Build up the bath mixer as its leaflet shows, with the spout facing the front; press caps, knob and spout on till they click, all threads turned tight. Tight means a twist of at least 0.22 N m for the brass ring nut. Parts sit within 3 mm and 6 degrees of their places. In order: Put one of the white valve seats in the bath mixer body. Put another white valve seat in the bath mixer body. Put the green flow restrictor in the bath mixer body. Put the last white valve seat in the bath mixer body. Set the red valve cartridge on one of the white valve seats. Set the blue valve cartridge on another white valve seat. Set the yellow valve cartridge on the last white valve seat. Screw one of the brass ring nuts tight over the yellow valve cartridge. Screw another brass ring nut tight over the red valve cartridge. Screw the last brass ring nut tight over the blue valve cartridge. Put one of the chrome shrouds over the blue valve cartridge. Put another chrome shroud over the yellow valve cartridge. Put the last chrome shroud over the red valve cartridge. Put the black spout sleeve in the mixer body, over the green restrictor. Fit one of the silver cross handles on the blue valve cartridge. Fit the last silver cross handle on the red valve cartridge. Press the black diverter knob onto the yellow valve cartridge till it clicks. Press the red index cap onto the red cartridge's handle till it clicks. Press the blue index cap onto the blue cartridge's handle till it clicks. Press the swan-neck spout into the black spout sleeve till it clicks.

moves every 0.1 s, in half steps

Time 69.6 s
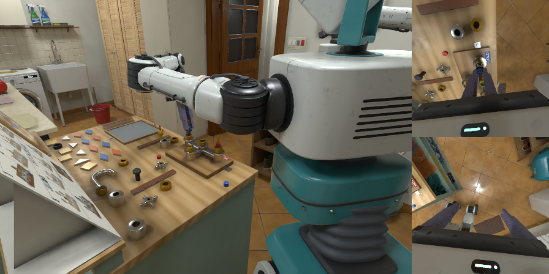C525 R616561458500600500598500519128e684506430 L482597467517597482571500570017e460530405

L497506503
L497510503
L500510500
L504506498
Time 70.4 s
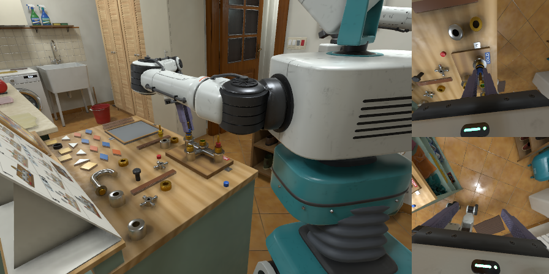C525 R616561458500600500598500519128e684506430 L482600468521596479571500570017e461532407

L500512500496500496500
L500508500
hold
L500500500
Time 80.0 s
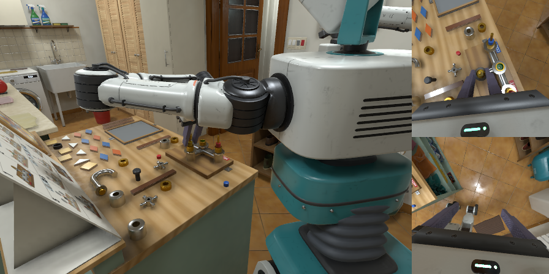C525 R616561458500600500598500519128e684505430 L484601443476590537584500554030e443531370

L500470500
L500440500
L494414500499498499500
L484408499497496497524
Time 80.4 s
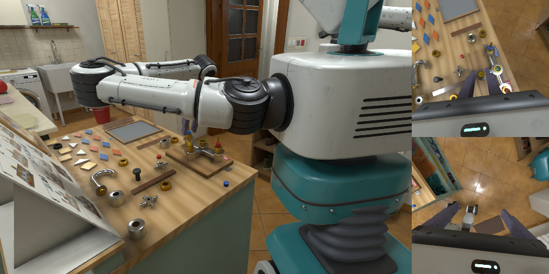C525 R616561458500600500598500519128e684505430 L483587443477590536584500554030e443529369

L453438500494488492500
L421482499490478488500
L405522498488474486500
L404544497487474488500
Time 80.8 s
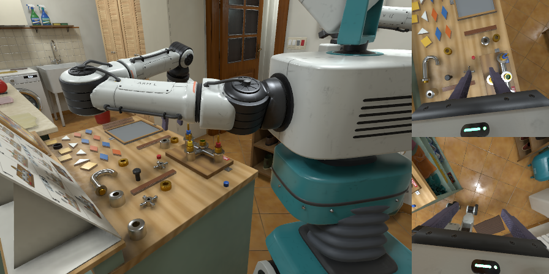C525 R616561458500600500598500519128e684505430 L469584442480594528576497565054e442530362

L405554498487474488500
L407554499488474486500e500506483
L405554498490476488500
L405552498490476488500
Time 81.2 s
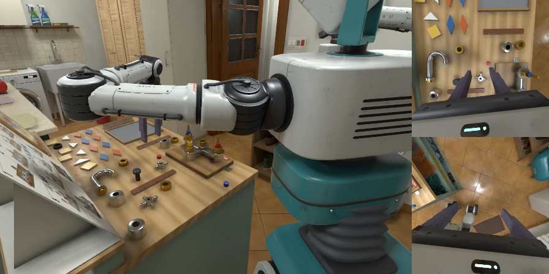C525 R616561458500600500598500519128e684506430 L446597442488598514560496580054e441532358

L405556498488474486500
L407554499488474486500
L409552499488476489500
L414552501490476490500
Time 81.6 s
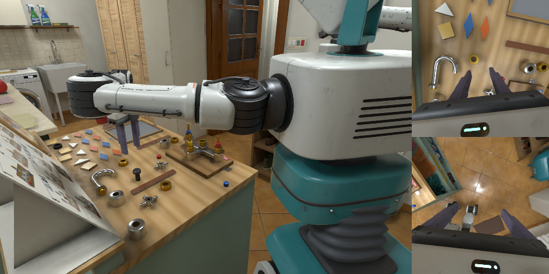C525 R616561458500600500598500519128e684506430 L426608441497600503543499590054e442534364

L435548501493482493500
L460542501496490496500
L483528500499496499500
L494514500
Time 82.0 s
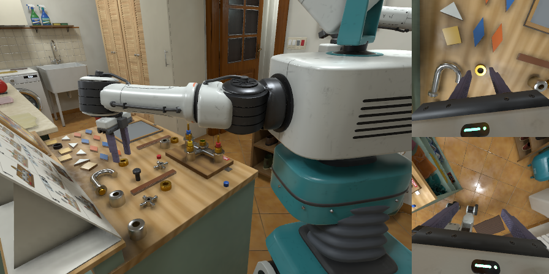C525 R616561458500600500598500519128e684506430 L418616441501600500537500593054e443536372

hold
L501502501
hold
hold
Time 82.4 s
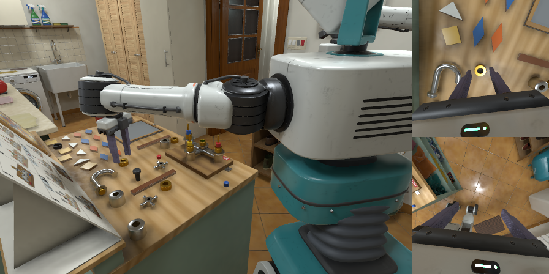C525 R616561458500600500598500519128e684506430 L418616441500600500537500593054e443536372

hold
L499524501
L500542503500500500471
Re500500500 L499534501e503502511
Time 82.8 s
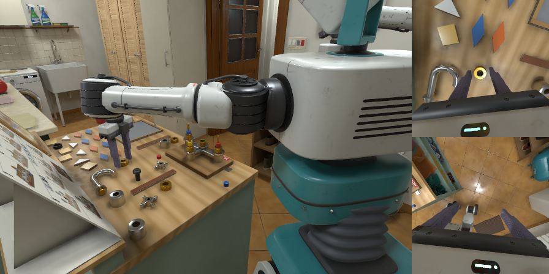C525 R616561458500600500598500519128e684506430 L418622442500600500537500593054e443537373

hold
hold
hold
hold
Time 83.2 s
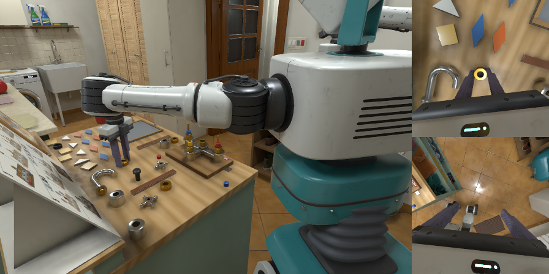C525 R616561458500600500598500519128e684505430 L418622442500600500537500593036e443537373

hold
hold
L508476500500496500500
L523454499500492500500
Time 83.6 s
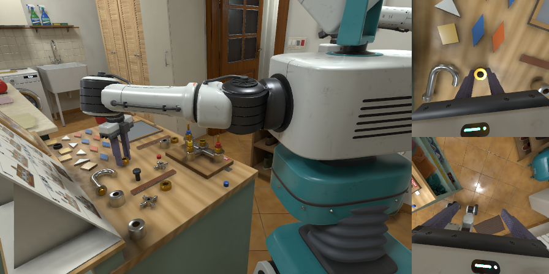C525 R616561458500600500598500519128e684506430 L419619442500600500535500594036e443536373

L551448499500484500500
L578452500499476499500
L589454502499472499500
L593454501499472499500
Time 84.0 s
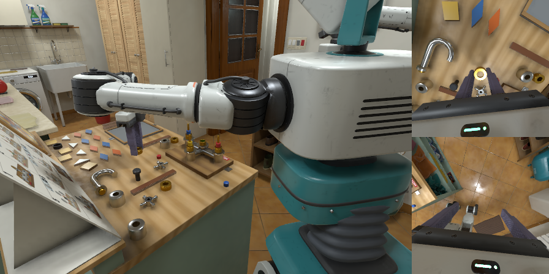C525 R616561458500600500598500519128e684505430 L434610442500600500520500598036e442534368

L592454499499470499500
L592456499499470499500e501486501
L593456501500470497500e503480508
L595454499500470497500
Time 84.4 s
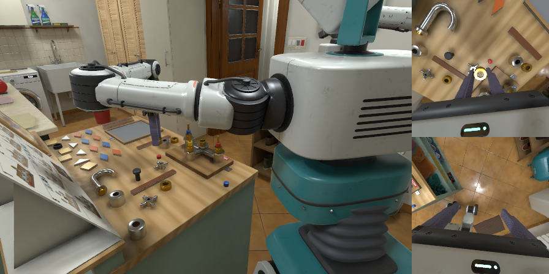C525 R616561458500600500598500519128e684505430 L456599442500600500495500600036e442531368

L593454498499472499500
L592456499499472499500
L591456501500470500500
L586460499500472500500
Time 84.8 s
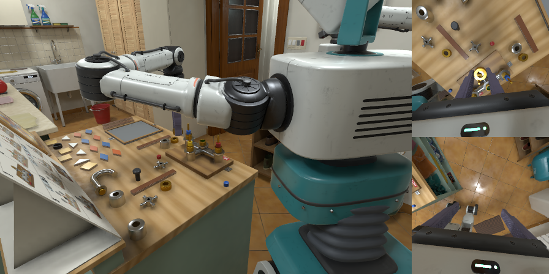C525 R616561458500600500598500519128e684505430 L476589442499600500473499596036e444527373

L566476500500480497500e512478528
L544494500500486497500
L521504501
L507506501
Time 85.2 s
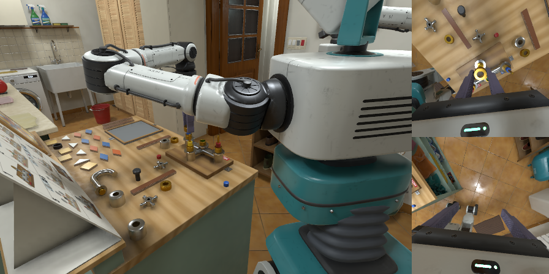C525 R616561458500600500598500519128e684506430 L484587442500600500465500594036e446523377

L500504500
hold
hold
hold
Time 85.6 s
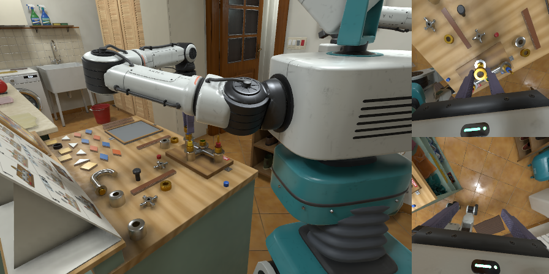C525 R616561458500600500598500519128e684506430 L484588442500600500465500594036e446524377

L500524500
L499550501
L499562501
L500558500
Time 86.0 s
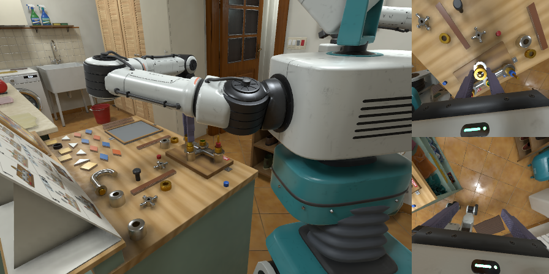C525 R616561458500600500598500519128e684506430 L484598442500600500465500594036e445527378

L500548500
L500534500
L500518500
L500506500
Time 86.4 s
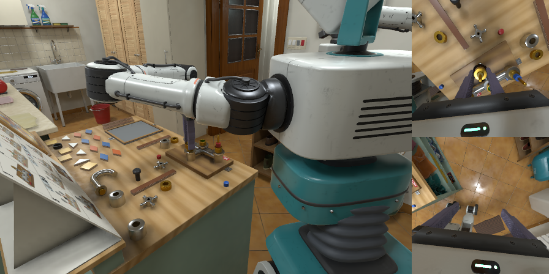C525 R616561458500600500598500519128e684506430 L484605442500600500465500594036e445529378

hold
hold
L499500501
L499502501500506500500
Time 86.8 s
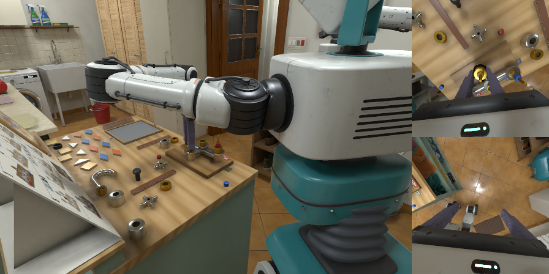C525 R616561458500600500598500519128e684506430 L484605442500600500466500594036e445529378

L499502501500542500500e500498500
L499502501500582500500
L500502500500600500500
L500502500500604500500e501496501
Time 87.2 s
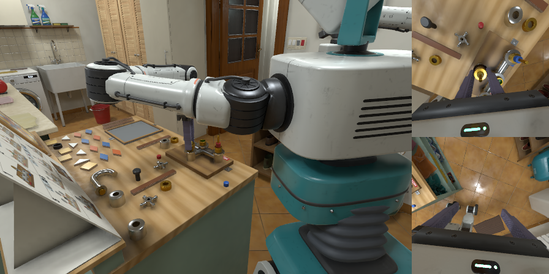C525 R616561458500600500598500519128e684505430 L484605442500600500525500597036e445530378

L500502500500604500500
L500502500500602500500
L500502500500602500500
L499502499500602500500
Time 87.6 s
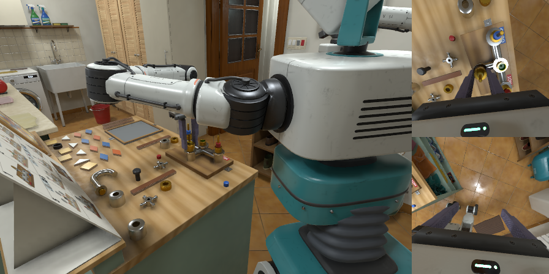C525 R616561458500600500598500519128e684506430 L484605442500600500580500560036e445530378

L499502499500602500500e500500500
L499502499500604500500
L499502499500604500500
L499502499500602500500e501496501
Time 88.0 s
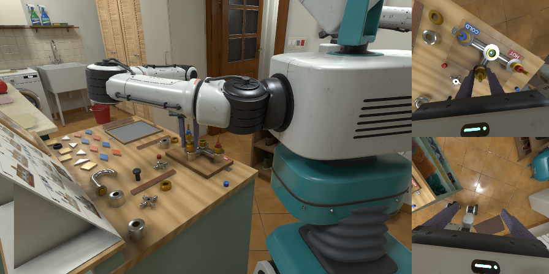C525 R616561458500600500598500519128e684505430 L485605442500600500597500477036e445530378

L499502499500602500500
L497502500500602500500
L496502499500602500500
L496502499500602500500
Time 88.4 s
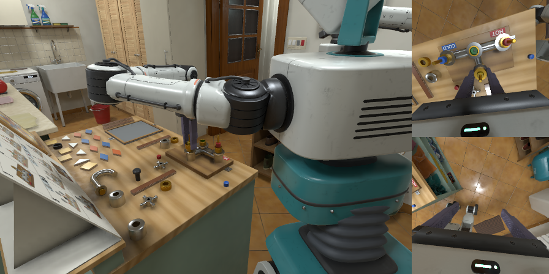C525 R616561458500600500598500519128e684506430 L485605442500600500553500415036e445530378

L496502499500604500500e498496496
L497502500501604501500
L497502500501602501500
L496502502501602501500
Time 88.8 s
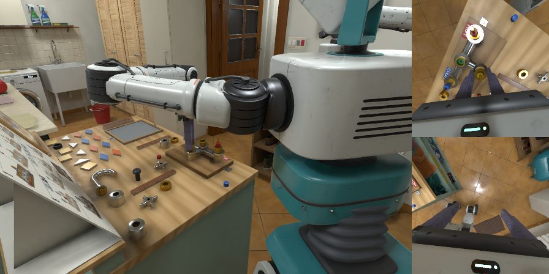C525 R616561458500600500598500519128e684505430 L485605442500600500488500401036e445530378

L496502502501602501500
L496502502500602500500e500500500
L496502502500602500500
L496502502501604501500
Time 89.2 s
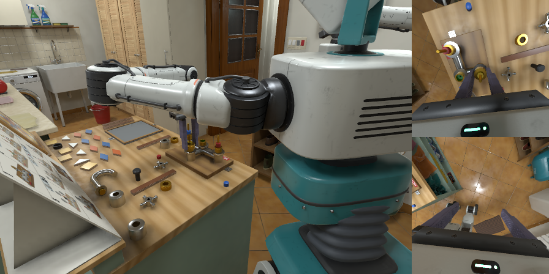C525 R616561458500600500598500519128e684505430 L485605442500600499416500445036e445531379

L496502502503604500500e500498497
L497502503501602499500
L497502503500602500500
L497502503500596500510
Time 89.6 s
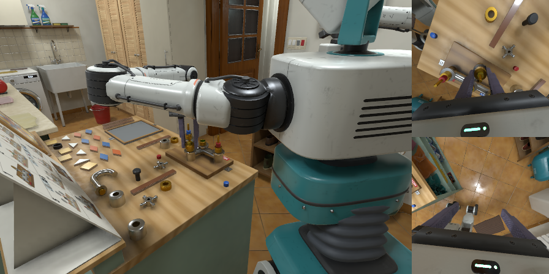C525 R616561458500600500598500519128e684505430 L485605442500600499402500520036e445531378

L497502503500560500500
hold
hold
hold
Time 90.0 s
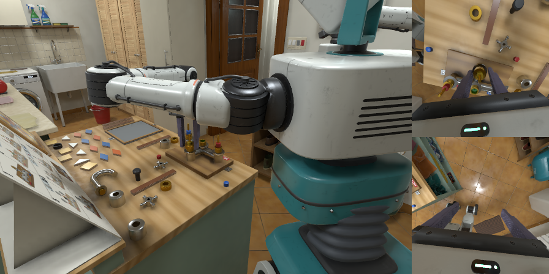C525 R616561458500600500598500519128e684505430 L484605442500600499407500536046e445532378

hold
L501500499501492499500
L500500500501454499500e500494497
L500500500500414500500
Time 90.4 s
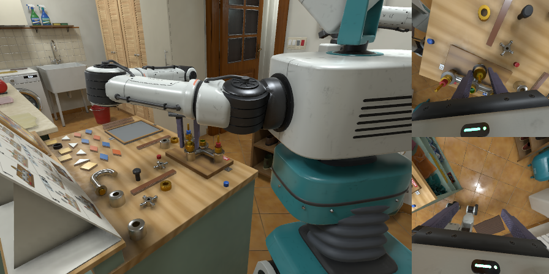C525 R616561458500600500598500519128e684505430 L484605442500600500401500513046e445531378

L501500501500396500500
L501500501500392500500
L500500500500390500500e501494501
L500500500500390500500
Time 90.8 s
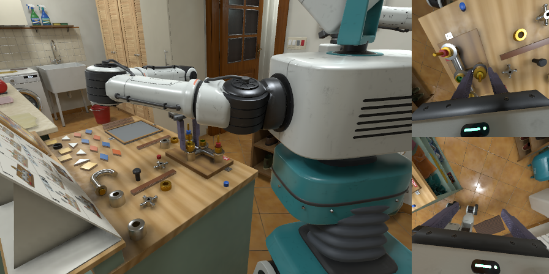C525 R616561458500600500598500519128e684505430 L484606442500600500423500436046e445531378

L500500500500390500500
L500500497500390500500
L500500500500392500500e501494501
L500500500500392500500
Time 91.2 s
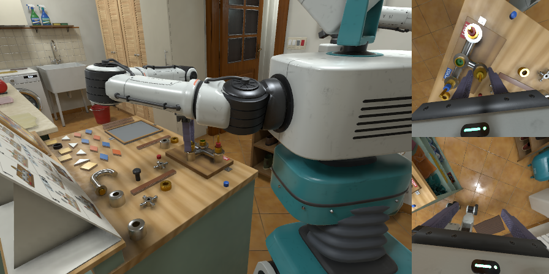C525 R616561458500600500598500519128e684506430 L484606442500600501494501400046e445530378

L500500500500390500500
L500500500499390499500
L500500500499390499500e500496500
L500500500500390500500
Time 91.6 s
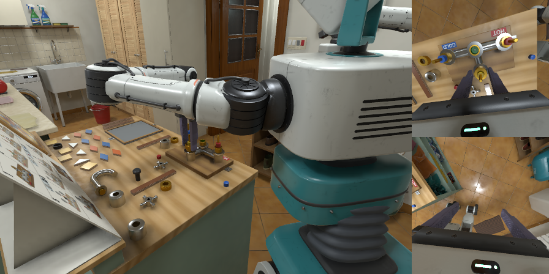C525 R616561458500600500598500519128e684506430 L484606442500600500570500429046e445530378

L500500500500392500500
L500500500499392499500
L500500500499390499500e500494500
L500500500500390500500
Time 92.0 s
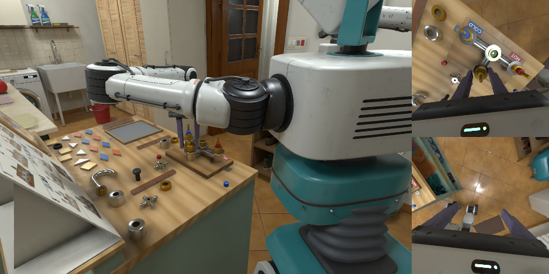C525 R616561458500600500598500519128e684506430 L484606442501600500600499493046e445530378

L500500500500392500500
L501500499500392500500
L500500500500390500500e501494501
L500500500500390500500
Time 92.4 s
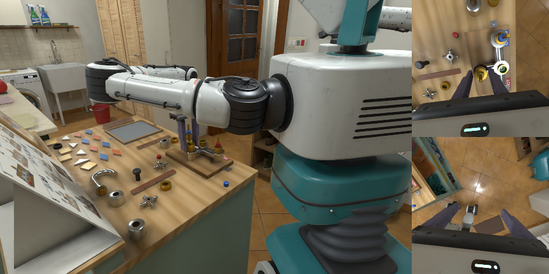C525 R616561458500600500598500519128e684506430 L484606442500600500565500576046e445530378

L500500500500390500500
L500500500500392500500
L500500500500392500500e500494500
L500500500501390499500
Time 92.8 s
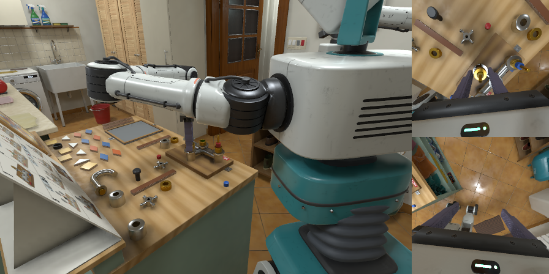C525 R616561458500600500598500519128e684505430 L484605442500600500488500599046e445529379

L500500500501390499500
L500500500500398500500
L500500500500436500500
hold
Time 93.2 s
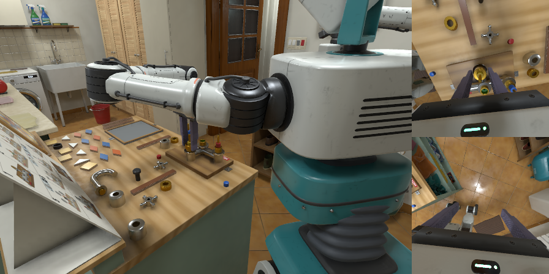C525 R616561458500600500598500519128e684505430 L484605442500600500435500576046e445530378

hold
L500500500500500500479
hold
hold
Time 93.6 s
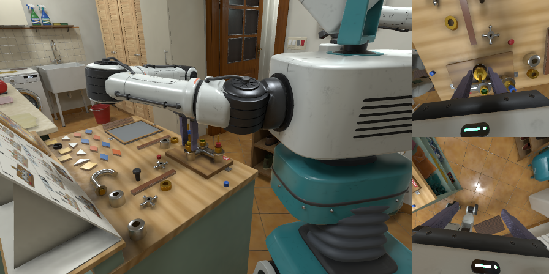C525 R616561458500600500598500519128e684505430 L484605442500600500434500575046e445530378

hold
hold
hold
hold
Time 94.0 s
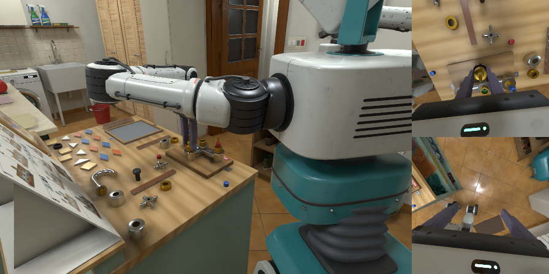C525 R616561458500600500598500519128e684505430 L484605442500600500434500576036e445530378

hold
L499500501500546500500e501494501
L499500501500594500500
L499500501500610500500
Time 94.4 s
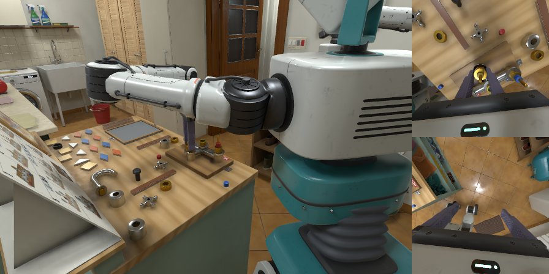C525 R616561458500600500598500519128e684505430 L484605442500600500474500597036e445529378

L499500501500608500500e500498500
L499500501500608500500
L500500500500610500500
L500500500500610500500
